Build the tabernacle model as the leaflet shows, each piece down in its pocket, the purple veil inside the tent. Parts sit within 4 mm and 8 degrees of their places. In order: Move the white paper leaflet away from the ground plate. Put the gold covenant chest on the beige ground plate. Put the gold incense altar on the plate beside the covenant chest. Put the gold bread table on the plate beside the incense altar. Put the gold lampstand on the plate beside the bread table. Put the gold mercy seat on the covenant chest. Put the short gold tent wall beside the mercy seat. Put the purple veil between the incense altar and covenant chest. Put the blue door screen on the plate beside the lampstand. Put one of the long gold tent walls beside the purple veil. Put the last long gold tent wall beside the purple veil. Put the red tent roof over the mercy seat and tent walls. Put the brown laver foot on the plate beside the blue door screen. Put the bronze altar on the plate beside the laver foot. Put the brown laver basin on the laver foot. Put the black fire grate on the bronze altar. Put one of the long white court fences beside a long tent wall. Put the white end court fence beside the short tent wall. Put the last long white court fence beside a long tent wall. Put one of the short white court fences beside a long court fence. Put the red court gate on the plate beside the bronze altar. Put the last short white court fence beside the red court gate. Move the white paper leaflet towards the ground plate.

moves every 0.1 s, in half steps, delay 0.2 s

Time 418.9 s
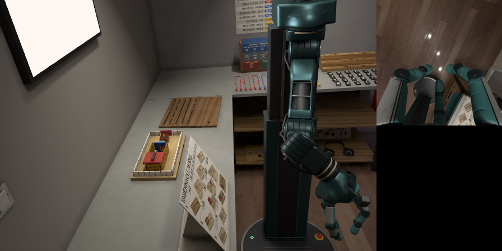C528 R575661396514596474405520524034t500475652i522512652m478513652e571636470

R422498566513532484500
R422500566515532484500
R421498569516532485500
R421498569514532486500
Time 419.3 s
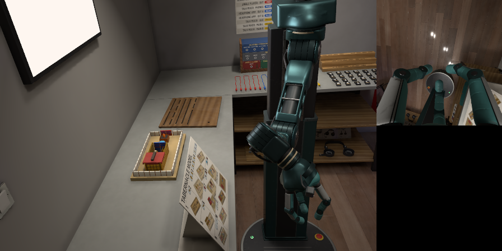C528 R558661410520596479417527548034t500475652i522513652m478513652e562643479

R423498568514532486500
R426500569517532487500
R426500569517532487500
R428498568515532488500
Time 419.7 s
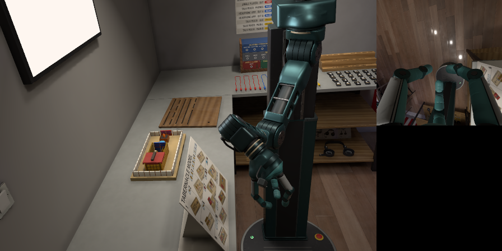C528 R541661425526595484435529570034t500475652i522513652m478513652e552646488

R428498568515534488500
R428500568515534490500
R428500570517532489500
R430500570517532489500
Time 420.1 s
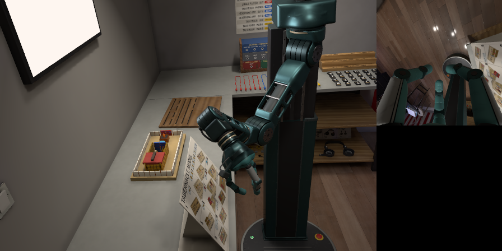C528 R525661441531594487457526587034t500475652i522513652m478513652e544646497

R430500570517532489500
R430500570518532491500
R433502571516532492500
R435504570516532492500
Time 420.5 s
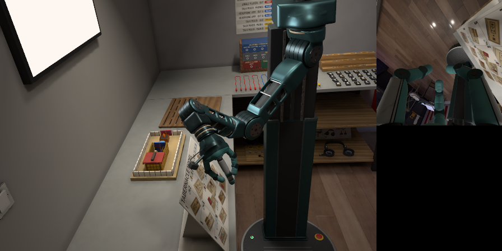C528 R510661456537592491482517597034t500475652i522513652m478513652e536644505

R435504570518532491500
R435504570519532493500
R435506572519534493500
R435510572519534493500
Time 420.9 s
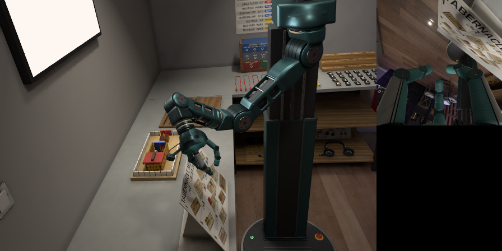C528 R496661471542591493507505600034t500475652i522513652m478513652e529640513

R437512571519532493500
R439516570519532493500
R439522570519532493500
R443528569519530495500
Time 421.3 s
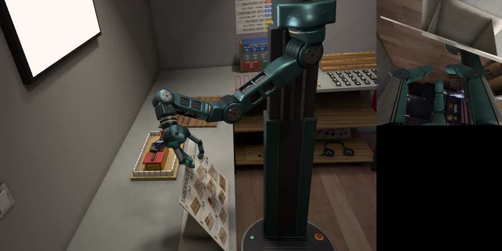C528 R482664487546589494531490594034t500475652i522513652m478513652e522634521

R455534556516524496500
R469534537510516498500
R484528519506510500500
R494518507
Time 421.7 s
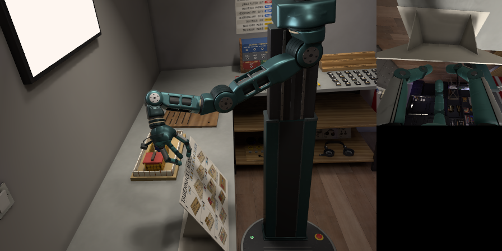C528 R471670501550587495549477584034t500475652i522513652m478513652e516625527

R498510501
hold
hold
hold
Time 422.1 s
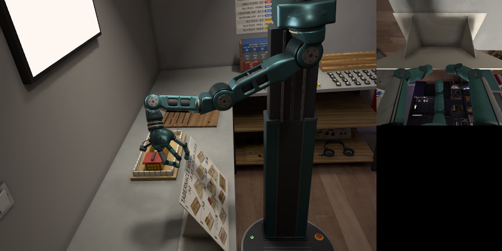C528 R470674502550587495551475582034t500475652i522513652m478513652e515624529

hold
R506510498
R512522498501500502500
R520536497
R526544496
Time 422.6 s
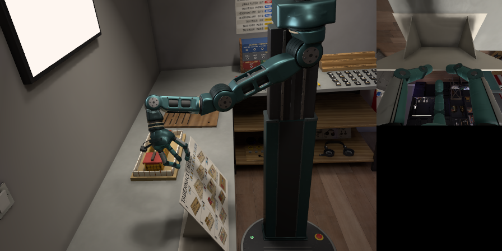C528 R471675502549587495551475582034t500475652i522513652m478513652e516625529

R533546496
R535544497
R532536499
R525526497
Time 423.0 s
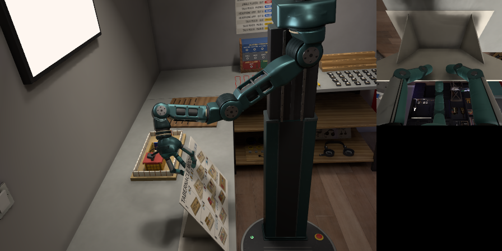C528 R476684501549587496551475582034t500475652i522513652m478513652e521635528

R516518498
R511512500
R506506500
hold
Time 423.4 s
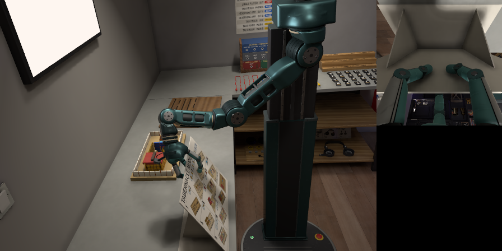C528 R481690501549587496551475582034t500475652i522513652m478513652e526643529

Ri500500501
hold
Rm508495501
Rm515491493
Rm516490492
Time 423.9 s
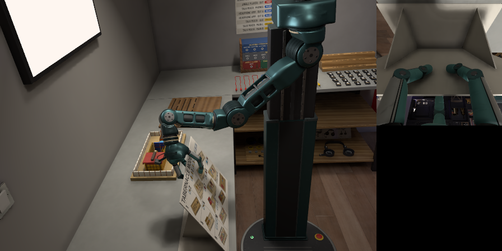C528 R482690501549587496551475582034t500475652i522513653m478513652e527644529

Rm516491490
Rm515491489
Rm514492489
Rm514492488
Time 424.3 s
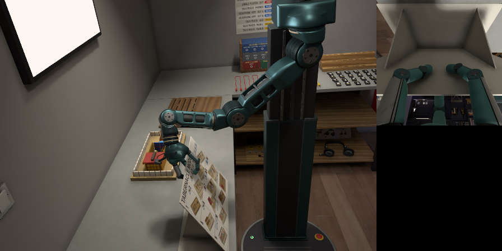C528 R482690501549587496551475582020t500474652i522513653m497502644e527644529

Rm514492488
hold
Rt500501500
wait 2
R500494500
R500488500
R500478500
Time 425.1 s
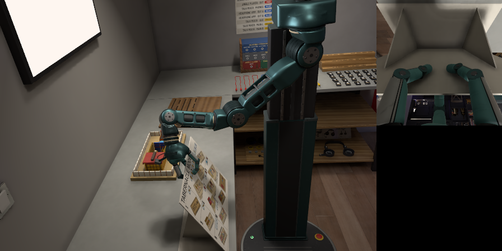C528 R482690501549587496551475582019t500474653i523513653m499501643e527644529

R500472500
R500472500
R500476500
R500482500
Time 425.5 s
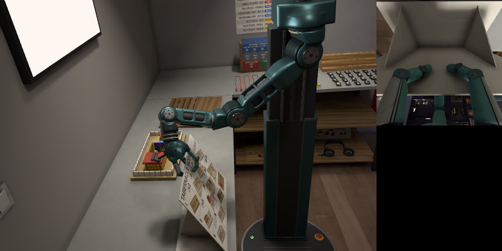C528 R481687501548587496551476582020t500474653i523513653m499501643e527644529

R500488500499500498500
R500492500
hold
hold
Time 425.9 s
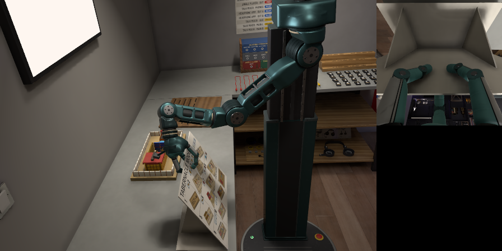C528 R481683501549587496551476582019t500474653i523513653m499501643e526642529

hold
B498500500
B491500500
B480500500
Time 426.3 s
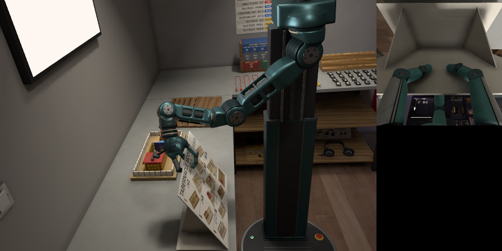C528 R481683501549587495551475582019t500474653i523513653m499501643e526642529

B469500501
B460500501
B451500501
B445500501
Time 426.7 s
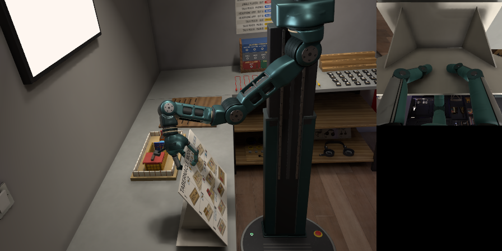C528 R482683508549587496551475582020t500474653i523513653m499501643e527642536

B439500501
B435500500
B433500500
B433500500
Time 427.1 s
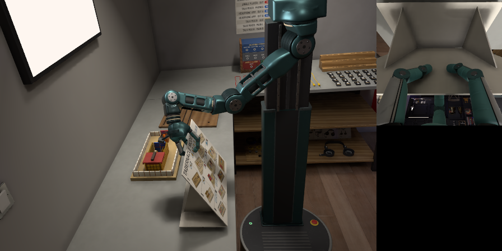C528 R484683532549587496551475582020t500474653i523513653m499501643e529642559

B434500500
B436500500
B441500500
B447500500
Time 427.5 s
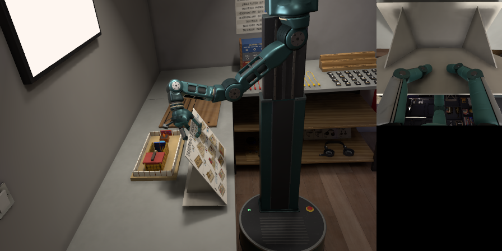C528 R487683561549587495551476582020t500474653i523513653m499501643e531642588

B455500500
B464500500
B474500500
B484500500
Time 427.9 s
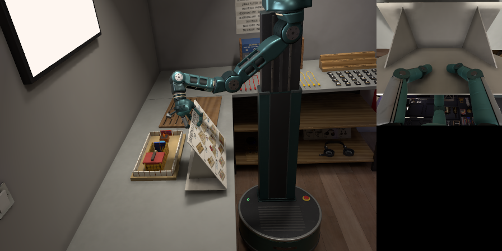C528 R489683585549587495551476582020t500474653i523513653m499501643e533642612

hold
hold
hold
hold
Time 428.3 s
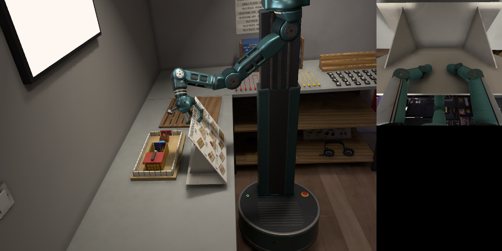C528 R489683592549587495551476582020t500474653i523513653m499501643e534642619

hold
hold
R501492502
R500488500
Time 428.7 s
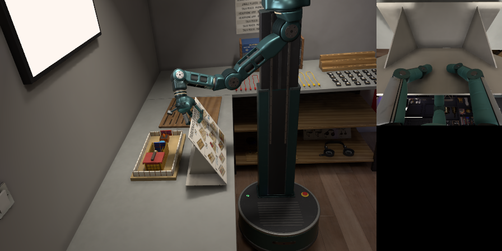C528 R489683591549587496551475582020t500474653i523513653m499501643e534642619

R500486500501500497500
R499490503
R497506508501500497500
R497520510
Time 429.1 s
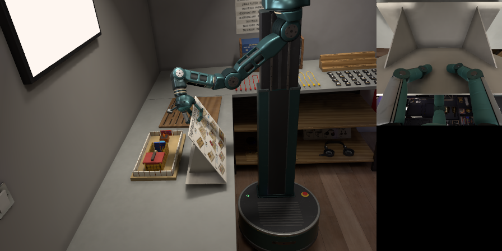C528 R489681592550587496551475582020t500474653i523513653m499501643e533641619

R498522505502500499500
R500520500
R501512497
R502506499
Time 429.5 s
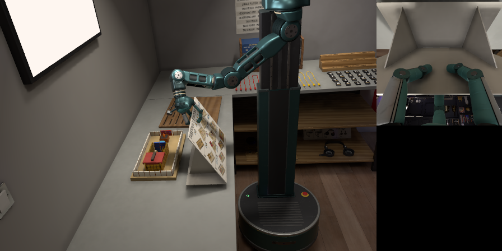C528 R489684593550586496551474582020t500474653i523513653m499501643e533641620

hold
hold
hold
hold
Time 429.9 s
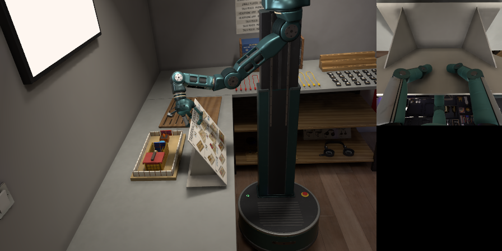C528 R489686593550586497551473582020t500474653i523513653m499501643e533641620

hold
R500502500
R500506500
R500508500
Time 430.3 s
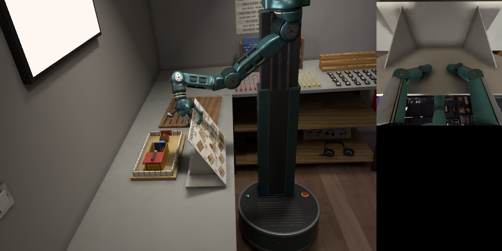C528 R489686593550586497551473582020t500474653i523513653m499501643e533641620

R500510500
R500510500
R502508499
R503508501
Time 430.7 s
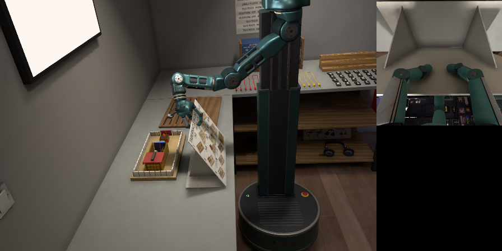C528 R488688593550586497551473582020t500474653i523513653m499501643e533642620

R501508502
R500504500
hold
hold
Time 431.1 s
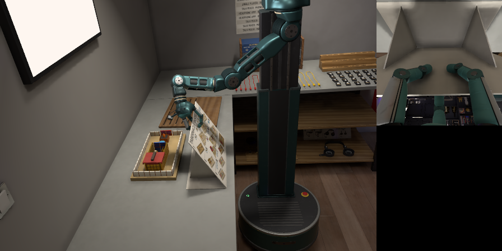C528 R489690593550586497551473582020t500474653i523513653m499501643e534642620

R500504500m507496495
Rt500499500i499500500m501500500
Ri501501500m499500500
Rt500498500i502501500m499501500
Rt500497500i503502500m499501500
Rt500497500i503502500m499501500
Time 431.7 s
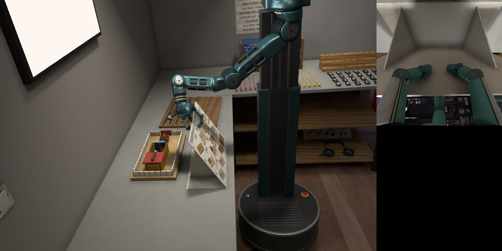C528 R489690593550586497551474582021t500473653i523513653m497502644e533642620

Rt500499500
Rt500501500i499500500
hold
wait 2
R494490500
